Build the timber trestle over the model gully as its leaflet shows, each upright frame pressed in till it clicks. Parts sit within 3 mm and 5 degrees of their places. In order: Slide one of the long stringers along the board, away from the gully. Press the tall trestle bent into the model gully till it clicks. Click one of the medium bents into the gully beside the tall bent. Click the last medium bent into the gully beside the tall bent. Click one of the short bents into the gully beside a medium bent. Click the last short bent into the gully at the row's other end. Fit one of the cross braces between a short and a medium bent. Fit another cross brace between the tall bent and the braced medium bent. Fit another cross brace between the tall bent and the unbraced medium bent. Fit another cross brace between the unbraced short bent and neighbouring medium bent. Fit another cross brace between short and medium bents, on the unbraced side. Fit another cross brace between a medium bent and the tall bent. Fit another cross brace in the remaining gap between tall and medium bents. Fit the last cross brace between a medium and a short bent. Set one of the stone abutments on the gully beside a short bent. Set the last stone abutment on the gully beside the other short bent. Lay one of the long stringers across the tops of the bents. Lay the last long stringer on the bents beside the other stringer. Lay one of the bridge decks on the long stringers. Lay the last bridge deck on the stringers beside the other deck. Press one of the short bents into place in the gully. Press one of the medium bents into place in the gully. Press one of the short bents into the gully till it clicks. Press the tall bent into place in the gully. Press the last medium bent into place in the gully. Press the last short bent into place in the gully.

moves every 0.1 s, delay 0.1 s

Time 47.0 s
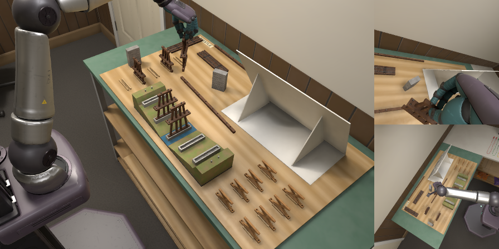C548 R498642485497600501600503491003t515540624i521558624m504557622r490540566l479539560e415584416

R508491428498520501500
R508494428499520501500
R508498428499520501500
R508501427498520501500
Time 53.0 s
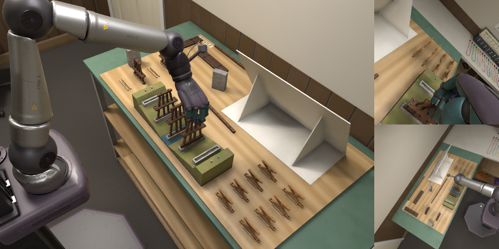C548 R506673420494600503564506423003t515539624i521558624m504557622r490540566l479539560e416581407

hold
R497501497502500498500
hold
hold
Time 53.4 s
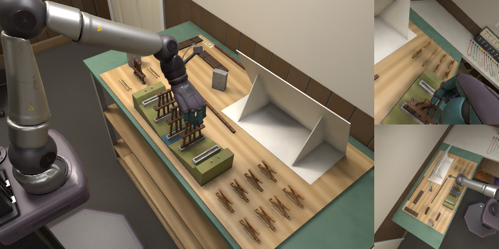C548 R505674419498600506564506423003t515539624i521558624m504557622r490540566l479539560e414579405

hold
R499501499
R499503498
R499506498
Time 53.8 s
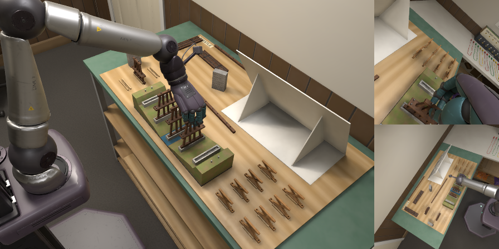C548 R505674419498600506564506423003t515539624i521558624m504557622r490540566l479539560e413579404

R499507498
hold
hold
R499504499
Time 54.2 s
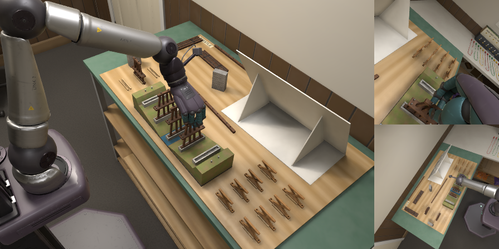C548 R505675418499600506564506423003t515539624i521558624m504557622r490540566l479539560e414579405

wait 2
Rt500507498i500497499m500497499
Rt501500500i500499500m500499500
Rt500498500i500502500m500502500
R499500499t500496500i500504500m500504500
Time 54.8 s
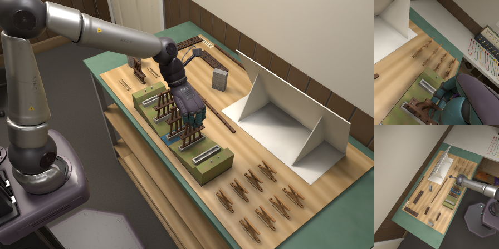C548 R504676418498600506564506423005t515538625i521559624m504557622r490540566l479539560e414579405

R499489500t500490499i500508500m500508501
R498477502i501506501m501508502
R493465510500498500500t500494500i502502501m502504502
R486460521500494500500m502501502
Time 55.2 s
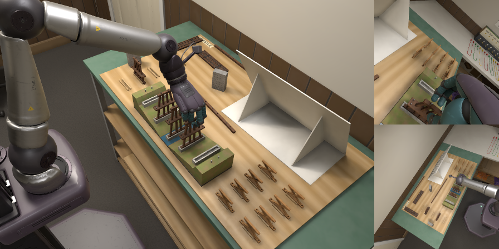C548 R504672419499600506564506423022t515529624i522566624m504565623r490540566l479539560e413579404

R478465535500485499500
R472474545500477499500i501500501
R467486553500472499500
R465494557500471499500
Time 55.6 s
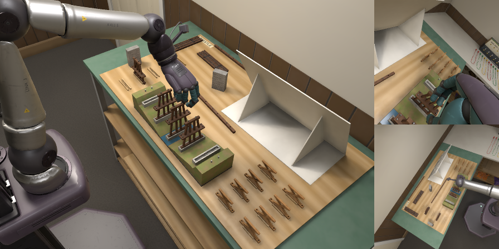C548 R497661431498600506576505435023t515528624i524565625m506566625r490540566l479539560e408576398

R464499559500471499500
R463502560500472499500
R463504560500472499500
R463506559500473499500
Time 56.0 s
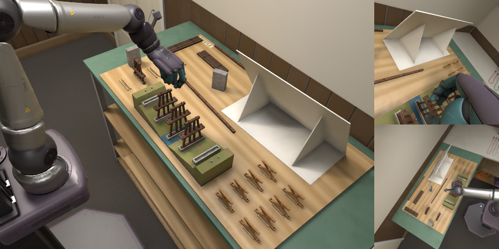C548 R486661450498600504593504463023t515528624i524565626m506566625r490540566l479539560e404576395

R464508559500473499500
R464510559500473499500
R464512559500473499500
R464514558500473499500
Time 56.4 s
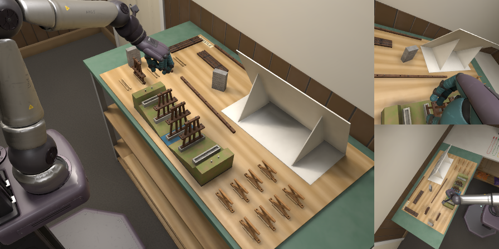C548 R475664470498600503600502493023t515528624i524565626m506566625r490540566l479539560e403576399

R464516558500473499500
R464517558500473499500
R464518557500474499500
R464519557500474498500
